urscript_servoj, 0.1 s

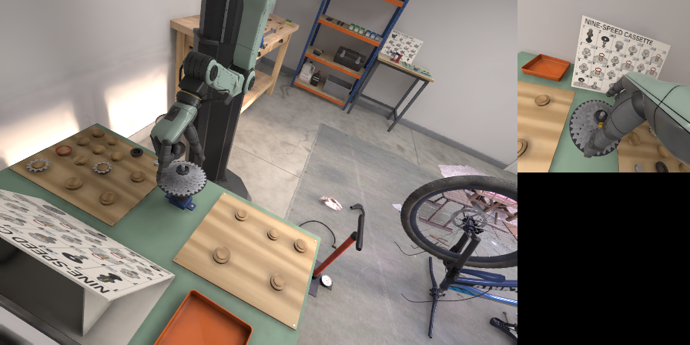R joints 47 -3 122 4 -78 24, 440 -316 152, 28 14 -95, 43 -90 0, 82, tips 20 -12 148, 20 124 149, 8 52 90, -13 48 79. Torso joints 754. Base. Camera 900 -448 637, -56 48 -68, 43 87 26
servoj([0.8262, -0.0592, 2.1270, 0.0659, -1.3597, 0.4164])
rq_move(74)
set_thumb([0.020, -0.012, 0.148])
set_index([0.020, 0.124, 0.149])
set_middle([0.008, 0.052, 0.090])
set_ring([-0.013, 0.048, 0.079])
set_torso([0.754])
set_base([0.000, 0.000, 0.0000])

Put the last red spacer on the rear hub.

servoj([0.8443, -0.0527, 2.1358, 0.0778, -1.3759, 0.4014])
rq_move(81)
set_thumb([0.020, -0.007, 0.149])
set_index([0.020, 0.121, 0.150])
set_base([0.000, 0.000, 0.0004])
